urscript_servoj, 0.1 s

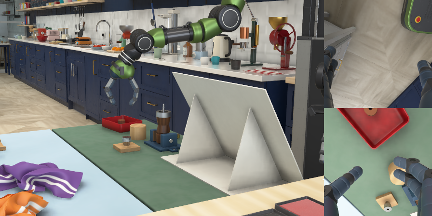R joints 32 19 64 -15 -44 -158, 547 -540 925, 0 -1 -100, -67 74 -1, 50, tips 0 -34 145, 12 33 146, -12 33 147. L joints 0 19 50 0 -109 0, 478 221 849, 0 0 -100, -100 0 0, 126, tips 0 75 145, 12 -74 147, -12 -74 147. Torso joints 830. Base. Camera 1747 592 1204, -77 -61 -18, -62 79 0
servoj([0.5647, 0.3337, 1.1115, -0.2546, -0.7747, -2.7523]) # right
rq_move(154) # right
set_thumb([0.000, -0.034, 0.145]) # right
set_index([0.012, 0.033, 0.146]) # right
set_middle([-0.012, 0.033, 0.147]) # right
servoj([0.0005, 0.3372, 0.8690, -0.0008, -1.9037, -0.0002]) # left
rq_move(0) # left
set_thumb([0.000, 0.075, 0.145]) # left
set_index([0.012, -0.074, 0.147]) # left
set_middle([-0.012, -0.074, 0.147]) # left
set_torso([0.830])
set_base([0.000, 0.000, 0.0000])

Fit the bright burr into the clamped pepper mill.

servoj([0.4443, 0.3805, 1.0808, -0.2589, -0.7983, -2.7278]) # right
servoj([0.0008, 0.3354, 0.8717, -0.0006, -1.9046, -0.0007]) # left
